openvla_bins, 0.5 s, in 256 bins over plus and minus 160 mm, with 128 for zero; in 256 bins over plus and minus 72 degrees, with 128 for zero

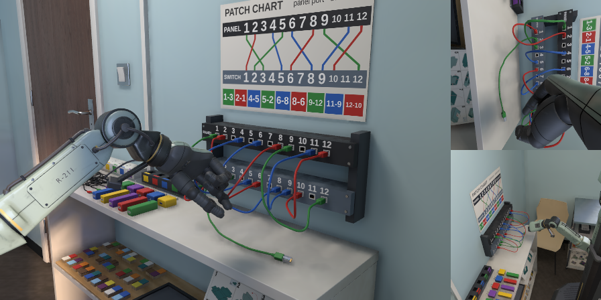R -8 116 801, 68 73 -11, 36 -20 91, 13, tips 19 34 148, 20 78 150, 8 53 89, -13 48 80. Base. Camera 411, 0 -98 -20

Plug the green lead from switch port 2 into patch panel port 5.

176 191 145 126 154 117 28 128 128 128 128 128 128 128 128 128 128 128 128 128 128 128
